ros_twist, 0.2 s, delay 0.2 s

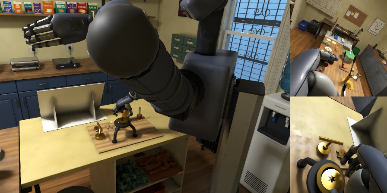R 511 -207 146, 0 -1 -100, 91 41 0, 36, tips 15 12 112, 15 82 113, 6 44 74, -10 40 65, -22 39 59. L 434 308 681, 92 -14 -37, -19 -98 -9, 96, tips 15 12 123, 21 -106 124, 4 -106 125, -13 -107 122, -28 -104 102. Base. Camera -84 744 760, 39 -83 -39, -89 -45 4

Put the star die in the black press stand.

right_twist: {linear: {x: 0.000, y: 0.000, z: 0.000}, angular: {x: 0.02, y: 0.01, z: 0.63}}
right_gripper: {position: 0.036}
right_thumb: {thumb_x: 0.000, thumb_y: 0.000, thumb_z: 0.000}
right_index: {index_x: 0.000, index_y: 0.000, index_z: 0.000}
right_middle: {middle_x: 0.000, middle_y: 0.000, middle_z: 0.000}
right_ring: {ring_x: 0.000, ring_y: 0.000, ring_z: 0.000}
right_little: {little_x: 0.000, little_y: 0.000, little_z: 0.000}
left_twist: {linear: {x: 0.000, y: 0.000, z: 0.000}, angular: {x: 0.00, y: 0.00, z: 0.00}}
left_gripper: {position: 0.096}
left_thumb: {thumb_x: 0.000, thumb_y: 0.000, thumb_z: 0.000}
left_index: {index_x: 0.000, index_y: 0.000, index_z: 0.000}
left_middle: {middle_x: 0.000, middle_y: 0.000, middle_z: 0.000}
left_ring: {ring_x: 0.000, ring_y: 0.000, ring_z: 0.000}
left_little: {little_x: 0.000, little_y: 0.000, little_z: 0.000}
cmd_vel: {linear: {x: 0.000, y: 0.000}, angular: {z: 0.00}}
